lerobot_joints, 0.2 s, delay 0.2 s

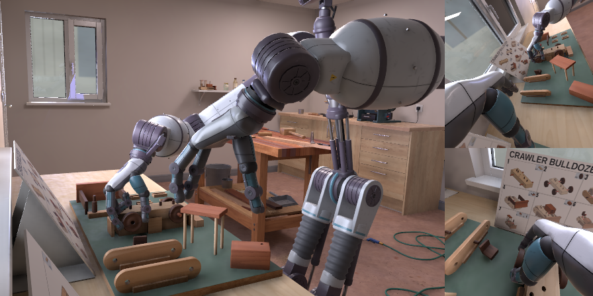R joints 61 24 -61 89 39 -66 64, 744 61 74, -15 36 -92, 99 0 -16, 30, tips 21 23 153, 22 91 155, 9 56 78. L joints 90 70 -82 82 115 -61 -53, 700 487 246, 0 0 -100, -56 83 0, 119, tips 21 14 152, 30 -130 154, 6 -130 154. Torso joints 546. Base. Camera 1010 1079 437, -46 -87 -15, -89 46 3
{"right_j1.pos": 61.1, "right_j2.pos": 23.6, "right_j3.pos": -61.3, "right_j4.pos": 89.1, "right_j5.pos": 39.0, "right_j6.pos": -66.2, "right_j7.pos": 64.3, "right_grip.pos": 25, "right_thumb_x.pos": 21.0, "right_thumb_y.pos": 22.6, "right_thumb_z.pos": 153.2, "right_index_x.pos": 21.8, "right_index_y.pos": 91.1, "right_index_z.pos": 154.6, "right_middle_x.pos": 8.8, "right_middle_y.pos": 55.6, "right_middle_z.pos": 78.4, "left_j1.pos": 89.7, "left_j2.pos": 70.2, "left_j3.pos": -81.9, "left_j4.pos": 82.1, "left_j5.pos": 115.0, "left_j6.pos": -61.0, "left_j7.pos": -52.7, "left_grip.pos": 100, "left_thumb_x.pos": 21.5, "left_thumb_y.pos": 13.6, "left_thumb_z.pos": 151.9, "left_index_x.pos": 29.9, "left_index_y.pos": -129.6, "left_index_z.pos": 153.6, "left_middle_x.pos": 5.8, "left_middle_y.pos": -130.2, "left_middle_z.pos": 154.5, "t1.pos": 545.9, "forward.pos": 0.0, "left.pos": 0.0, "turn_left.pos": 0.0}

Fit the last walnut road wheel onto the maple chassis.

{"right_j1.pos": 61.0, "right_j2.pos": 23.7, "right_j3.pos": -61.1, "right_j4.pos": 89.2, "right_j5.pos": 38.9, "right_j6.pos": -66.2, "right_j7.pos": 64.0, "right_grip.pos": 13, "right_thumb_x.pos": 22.6, "right_thumb_y.pos": 43.8, "right_thumb_z.pos": 149.1, "right_index_x.pos": 24.9, "right_index_y.pos": 70.7, "right_index_z.pos": 150.5, "right_middle_x.pos": 9.0, "right_middle_y.pos": 55.8, "right_middle_z.pos": 79.2, "left_j1.pos": 89.8, "left_j2.pos": 70.1, "left_j3.pos": -81.9, "left_j4.pos": 82.1, "left_j5.pos": 114.9, "left_j6.pos": -61.0, "left_j7.pos": -52.7, "left_grip.pos": 100, "left_thumb_x.pos": 21.5, "left_thumb_y.pos": 13.6, "left_thumb_z.pos": 151.9, "left_index_x.pos": 29.9, "left_index_y.pos": -129.6, "left_index_z.pos": 153.6, "left_middle_x.pos": 5.8, "left_middle_y.pos": -130.2, "left_middle_z.pos": 154.5, "t1.pos": 545.8, "forward.pos": 0.0, "left.pos": -0.1, "turn_left.pos": 0.0}
